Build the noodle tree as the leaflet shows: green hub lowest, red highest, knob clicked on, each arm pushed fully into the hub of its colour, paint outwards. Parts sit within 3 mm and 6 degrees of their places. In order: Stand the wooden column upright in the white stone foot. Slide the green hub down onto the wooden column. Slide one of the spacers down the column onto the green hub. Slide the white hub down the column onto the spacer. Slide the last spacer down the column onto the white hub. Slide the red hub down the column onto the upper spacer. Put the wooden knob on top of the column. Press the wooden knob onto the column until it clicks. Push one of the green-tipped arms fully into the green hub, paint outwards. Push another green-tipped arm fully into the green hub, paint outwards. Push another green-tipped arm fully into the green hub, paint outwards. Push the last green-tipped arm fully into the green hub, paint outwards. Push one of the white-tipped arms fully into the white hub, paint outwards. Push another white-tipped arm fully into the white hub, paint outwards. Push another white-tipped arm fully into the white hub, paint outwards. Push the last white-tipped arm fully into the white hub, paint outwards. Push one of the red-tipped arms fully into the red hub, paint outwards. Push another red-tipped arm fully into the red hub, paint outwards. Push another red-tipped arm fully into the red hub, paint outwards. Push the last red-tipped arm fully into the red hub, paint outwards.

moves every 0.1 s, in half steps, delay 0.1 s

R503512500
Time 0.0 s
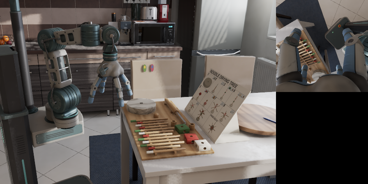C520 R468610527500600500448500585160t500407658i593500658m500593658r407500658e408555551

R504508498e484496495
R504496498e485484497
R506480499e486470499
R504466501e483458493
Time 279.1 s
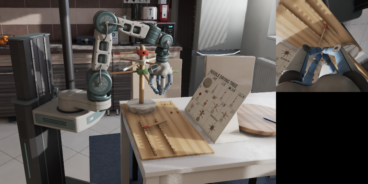C520 R525623581499600507486492599008t500486657i513500658m500513657r486500657e465537555

R503504500t500505500i494500500m500495500r505500500
Rt500497499i503500499m500504499r496500499
R504504498496502499500t500488500i512500499m500512499r489500500
R505508496494502498500t500489499m500511499r489500499
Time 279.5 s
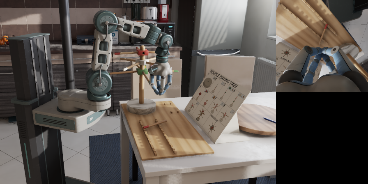C520 R525623581499600507486493599007t500487658i513500658m500513658r486500658e465537555

R507524490496508499500t500492500
R510542480500514500500
R505570469500522500500
R496590465500528500500
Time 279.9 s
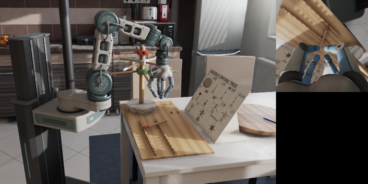C520 R526629578500600505493495600027t500477657i523500658m500523658r477500657e467538555

R487600463498530499500
R483600465497528498500
R482582477497522498500
R484558488497516498500
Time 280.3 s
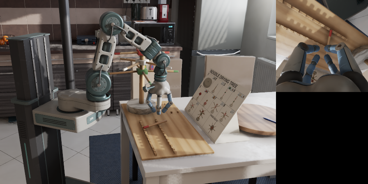C520 R523650571501600504514496599027t500477657i524500658m500523658r476500657e473539555

R478528506498512499500
R471506523498508499500
R469498532498504499500
R474504533498502499500e456490500
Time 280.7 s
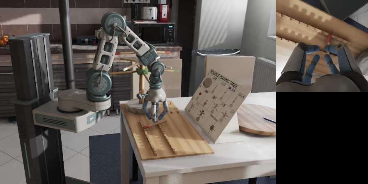C520 R517654573502600502522497598027t500477657i524500658m500523658r476500657e471539557

R486514522e472496497
R496522509500502500500e487498498
R500518503
R503510500
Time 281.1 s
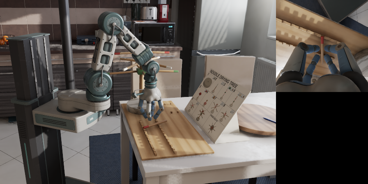C520 R514657577503600501523498597027t500477657i524500658m500523658r476500657e471539557

hold
hold
hold
R503504500
R504512501
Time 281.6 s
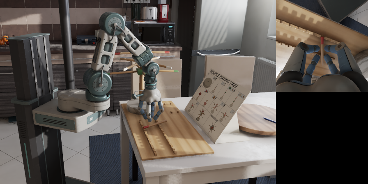C520 R514657577503600502523498597027t500477657i524500658m500523658r476500657e471539557

R504522501
R503534502
R503542502e506506505
R504538501
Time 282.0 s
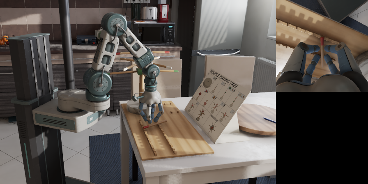C520 R514662577503600501523498597027t500477657i524500658m500523658r476500657e476541559

R504528498
R504522501
R504520501
R503514500e484498495
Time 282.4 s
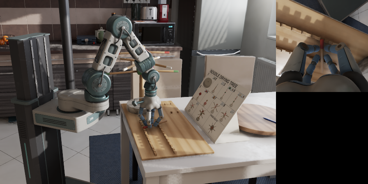C520 R515667577503600501523498597027t500477657i524500658m500523658r476500657e480544560

R503506500e478494493
hold
hold
Rt500505500i494500500m500495500r505500500
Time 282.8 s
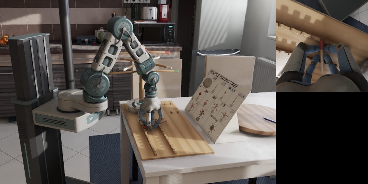C520 R515668577503600501523498597027t500477657i524500658m500523658r476500657e480544559

hold
Rt500505500i494500500m500495500
Rt500501499i498500499m500499499r501500499
Rt500505498i493500496m500493497r506500497
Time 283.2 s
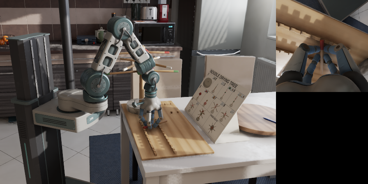C520 R515668577503600502523498597020t500480658i520500659m500520658r480500658e480544559

Rt500508496i487500493m500488494r512500494
Rt500510495i484500492m500485492r515500493
hold
hold
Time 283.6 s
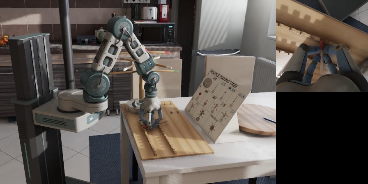C520 R515668577503600502523498597017t500482657i518500657m500518657r481500657e480544559

hold
Rm500487494
R503496500
R503488500
R503480500
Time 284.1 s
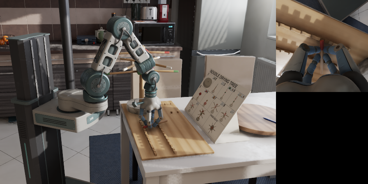C520 R515667577503600502523498597017t500482657i518500657m500518657r482500657e479543559

R503474500
R503476500
R503482500
R504492501
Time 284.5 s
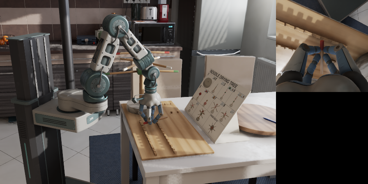C520 R515661577503600502523498597017t500482657i518500657m500518657r482500657e475541557

hold
hold
hold
R510496497500496500500
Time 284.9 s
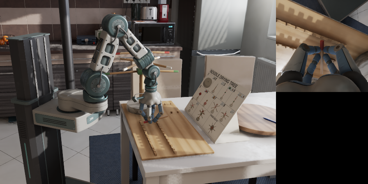C520 R515661577503600502523498597017t500482657i518500657m500518657r482500657e475541557

R522484494500492500500
R540466490499486502500
R554448490499478502500
R556428499499470502500
